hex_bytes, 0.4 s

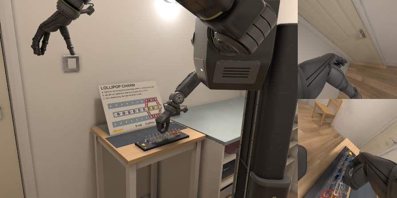R 81 423 1005, 0 100 0, -82 0 -57, 0, tips 14 35 92, 16 43 93, 6 37 54, -9 36 48, -19 35 43. L -282 6 636, 0 100 0, 100 0 -8, 81, tips 13 10 103, 18 -89 104, 3 -89 105, -11 -90 102, -24 -88 86. Base. Camera 466, 0 23 97, 100 -1 0

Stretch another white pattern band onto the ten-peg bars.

7FB82F7D5800800800FFF80180D7F28008008008008008008017FF7F38008008007FE8047FE800800800000800800800800800800800800800800800800800800800800800800
